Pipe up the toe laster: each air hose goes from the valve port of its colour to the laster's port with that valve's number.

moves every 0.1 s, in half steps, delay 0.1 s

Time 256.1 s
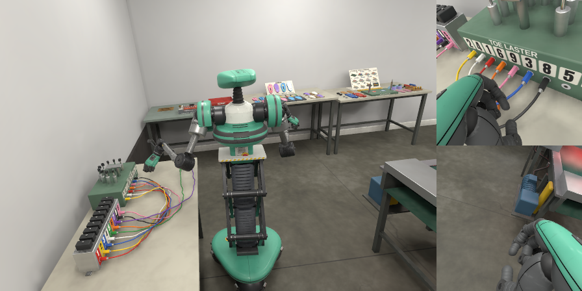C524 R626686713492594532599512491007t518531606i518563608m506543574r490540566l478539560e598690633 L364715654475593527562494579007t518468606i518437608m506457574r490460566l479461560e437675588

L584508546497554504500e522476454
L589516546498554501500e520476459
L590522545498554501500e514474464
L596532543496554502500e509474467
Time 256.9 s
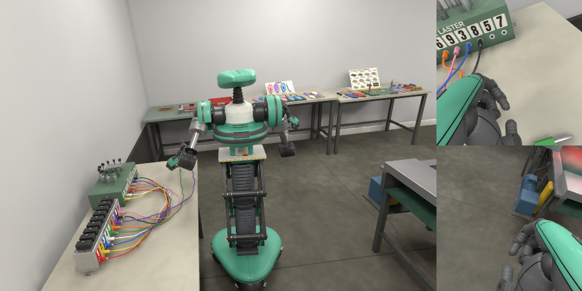C524 R626686713491594532599512491007t518531606i518563608m506543574r490540566l478539560e598690633 L405728671495594534599501513007t518469606i518437608m506457574r490460566l479461560e442666575

L544526508
L521514503
L506504499500500500500
hold
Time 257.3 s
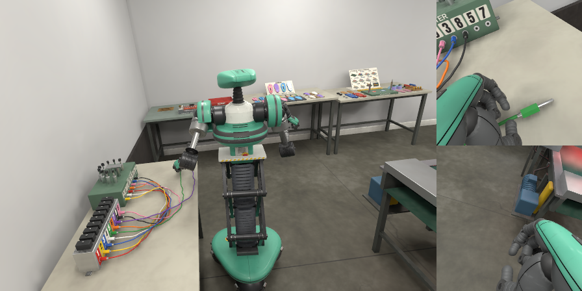C524 R626686713491594532599512491007t518531606i518563608m506543574r490540566l478539560e598690632 L411731672497594534600500509007t518469606i518437608m506457574r490460566l479461560e444667575

hold
L498500501
hold
L497506504
L493516508
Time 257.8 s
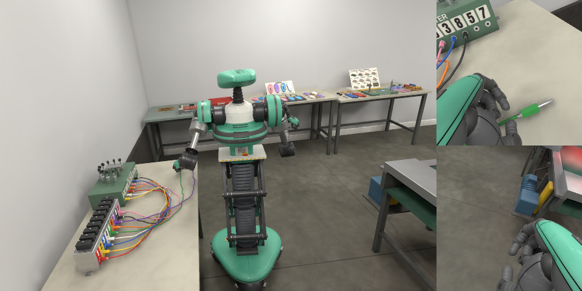C524 R626686713491594532599512491007t518531606i518563608m506543574r490540566l478539560e598690632 L411732673497594534600500509007t518469606i518437608m506457574r490460566l479461560e444667575

L490526511500498500500
L492532511
L495528507500498500500
L497520504e497508508
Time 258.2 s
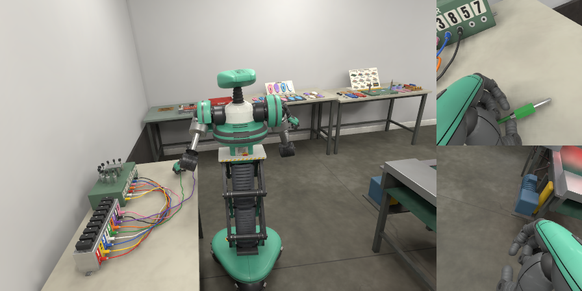C524 R626686713492594532599512491007t518531606i518563608m506543574r490540566l478539560e598690632 L409738675497594534599500510007t518469606i518437608m506457574r490460566l479461560e444670578

L500512500
hold
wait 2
Lt500496501i501504501
hold
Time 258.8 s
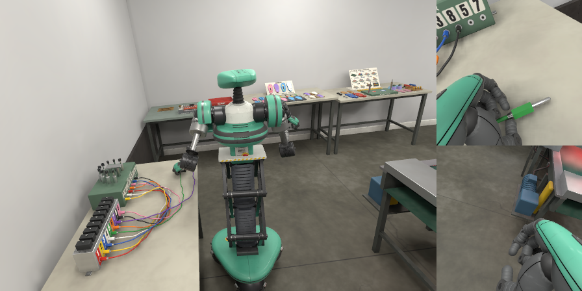C524 R626686713491594532599512491007t518531606i518563608m506543574r490540566l478539560e598690633 L409739675496594534599500511006t518468606i518437607m506457574r490460566l479461560e444671579

Li500505501
Lt499498500i500505500
Lt499498500i500505500
Li500505500
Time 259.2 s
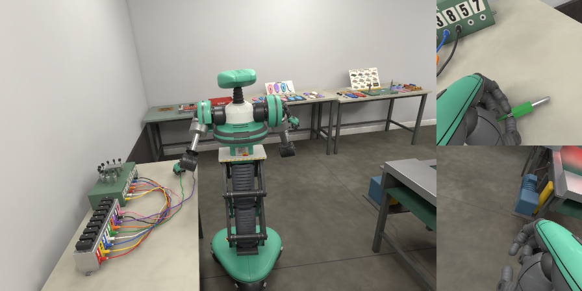C524 R626686713491594532599512491007t518531606i518563608m506543574r490540566l478539560e598690633 L409739675496594534599500511000t518465606i519443608m506457574r490460566l479461560e444671579

Lt501492495i502508495m500500499r500500498l500500499
Lt502480488i504519487m500500497r500500497l501500497
Lt504472479i506525479
Lt503474482i505524481m500500497r500500497l501499497
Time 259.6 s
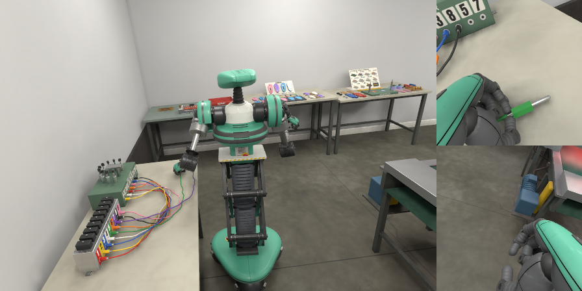C524 R626686713491594532599512491007t518531606i518563608m506543574r490540566l478539560e598690633 L409739675496594534599500511000t518463605i520446606m506457572r490460564l479461558e444671579

L500500500m500500497r500500497l501500497
L502492499m500500497
L500476500m500500497r500500497l500500498
L500460500t503478485i505523484m500500497l500500498
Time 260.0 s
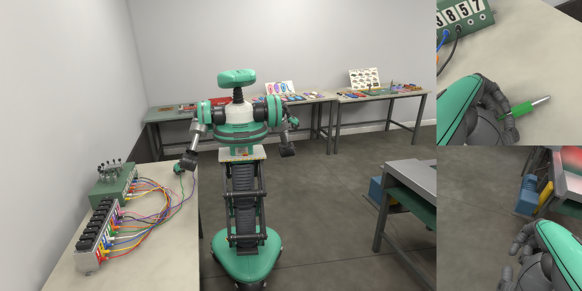C524 R626686713492594532599512491007t518531606i518563608m506543574r490540566l478539560e598690633 L409738675496594534599500511000t518462605i519445607m506457569r490460561l479461555e444670578

L500454500t502481488i504520487m500500497r500499497l500500498e491486491
L498454501t501485491i503516490m500500497r500499497l500499498e489488492
L498466501t501487493i503514492m500500497l500499498e493492495
L500484500m500500497r500499498
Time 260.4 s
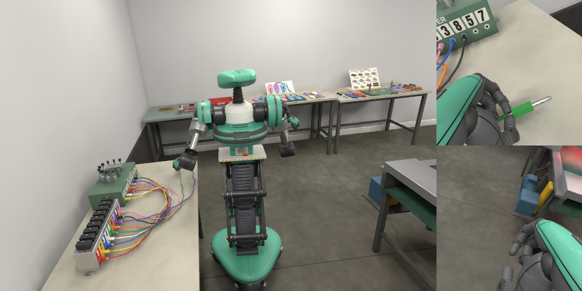C524 R626686713491594532599512491007t518531606i518563608m506543574r490540566l478539560e598690633 L409728675496594534599500511000t518462606i519445608m506457565r490459558l479460552e442668577

hold
Lm500499499r500499499l500499499
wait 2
Lm500499500r499498499l500499500
L498500501
hold
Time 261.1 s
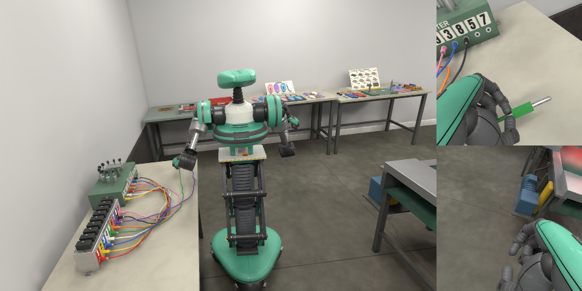C524 R626685713492594532599512491007t518531606i518563608m506543574r490540566l478539560e598690633 L409727675496594534599500511000t518463606i519446608m506455562r490457556l478458551e442668577

hold
hold
L473488500
L445478495500498500500
